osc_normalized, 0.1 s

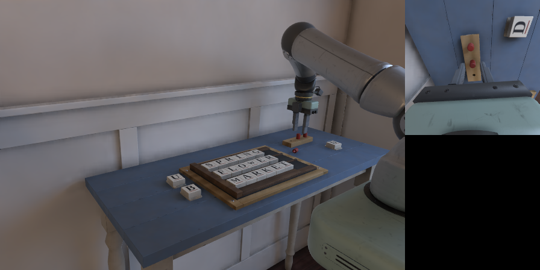R 575 -352 859, -1 0 -100, -100 -1 1, 35. Base. Camera -154 639 1212, 78 -55 -31, -57 -82 1

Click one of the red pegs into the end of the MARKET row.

[0.000, -0.001, -0.014, 0.000, 0.000, 0.000, 0.36, 0.000, 0.000, 0.000]
